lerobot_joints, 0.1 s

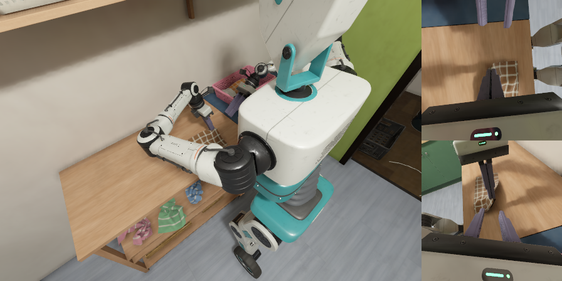R joints 89 64 -111 111 -47 35 -43, 432 -112 117, 10 78 -62, 86 -38 -34, 40. L joints 76 19 -83 84 90 -82 -29, 456 -1 73, -13 -24 -96, -99 5 13, 2. Torso joints 365. Base. Camera -118 419 773, 54 -38 -75, -66 -75 -9
{"right_j1.pos": 89.4, "right_j2.pos": 63.7, "right_j3.pos": -110.7, "right_j4.pos": 110.7, "right_j5.pos": -47.5, "right_j6.pos": 34.8, "right_j7.pos": -42.5, "right_grip.pos": 31, "left_j1.pos": 76.4, "left_j2.pos": 18.9, "left_j3.pos": -83.2, "left_j4.pos": 83.9, "left_j5.pos": 90.2, "left_j6.pos": -81.7, "left_j7.pos": -28.8, "left_grip.pos": 1, "t1.pos": 365.2, "forward.pos": 0.0, "left.pos": 0.0, "turn_left.pos": 0.0}

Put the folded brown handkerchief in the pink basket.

{"right_j1.pos": 89.4, "right_j2.pos": 63.7, "right_j3.pos": -110.7, "right_j4.pos": 110.7, "right_j5.pos": -47.5, "right_j6.pos": 34.8, "right_j7.pos": -42.5, "right_grip.pos": 31, "left_j1.pos": 75.6, "left_j2.pos": 22.4, "left_j3.pos": -80.0, "left_j4.pos": 86.0, "left_j5.pos": 94.1, "left_j6.pos": -82.1, "left_j7.pos": -30.0, "left_grip.pos": 0, "t1.pos": 365.2, "forward.pos": 0.0, "left.pos": 0.0, "turn_left.pos": 0.0}
